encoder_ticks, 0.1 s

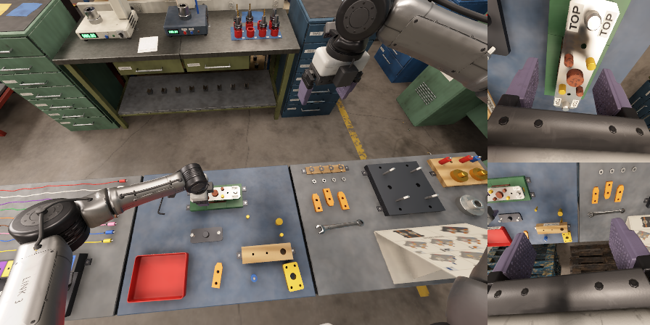R joints 108 49 -95 96 103 -97 48, 536 -275 1377, 0 0 -100, 0 -100 0, 94. L joints 67 28 -101 95 66 -71 -24, 471 104 985, 0 0 -100, 99 -11 0, 70. Torso joints 561. Base. Camera 223 -12 1691, 45 -9 -89, -19 -98 0
3280,2600,967,3144,3219,941,2595,94,2808,2370,896,3128,2804,1244,1781,70,561,0,0,2048

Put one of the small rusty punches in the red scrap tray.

3280,2600,967,3144,3219,941,2595,94,2808,2370,896,3128,2804,1244,1781,30,561,0,0,2048
